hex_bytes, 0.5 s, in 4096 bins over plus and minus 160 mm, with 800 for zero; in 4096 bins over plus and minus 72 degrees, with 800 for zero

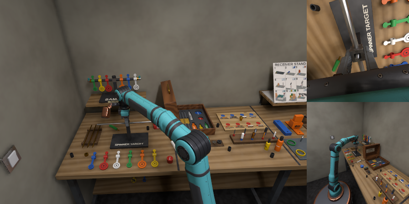R -204 773 1023, 0 100 0, 2 0 -100, 28. Base. Camera 939, -2 52 86, 100 4 0

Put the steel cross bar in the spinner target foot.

8077F88287F57F780099C800800800
